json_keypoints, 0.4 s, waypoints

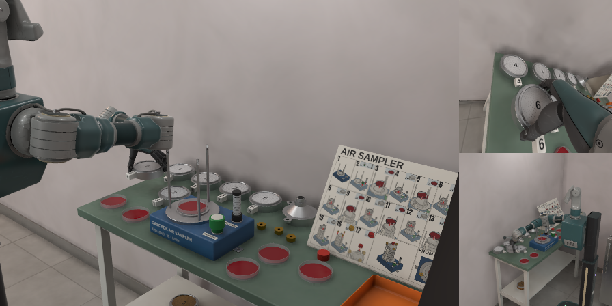R 597 70 83, 2 0 -100, 76 -65 2, 96, tips 15 -4 125, 21 115 118, 4 114 120, -13 110 120, -28 107 100. Base. Camera -645 -1106 772, 78 52 -35, 55 -83 -1
{"arm": {"points": [594.9, 70.7, 203.1, 553.0, 108.1, 82.2, 641.0, 32.4, 84.0], "thumb": [15.4, -4.1, 124.9], "index": [21.0, 114.9, 118.2], "middle": [3.7, 114.5, 120.3], "ring": [-12.7, 109.8, 119.8], "little": [-28.1, 107.4, 100.2]}, "base": [0.0, 0.0, 0.000]}

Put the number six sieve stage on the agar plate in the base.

{"arm": {"points": [568.2, 14.6, 279.2, 529.2, 50.1, 158.5, 610.3, -22.2, 159.9], "thumb": [15.3, 22.1, 126.9], "index": [20.1, 100.0, 123.2], "middle": [4.4, 104.6, 122.2], "ring": [-11.8, 107.7, 121.0], "little": [-28.2, 108.5, 99.9]}, "base": [-0.1, -0.1, 0.000]}
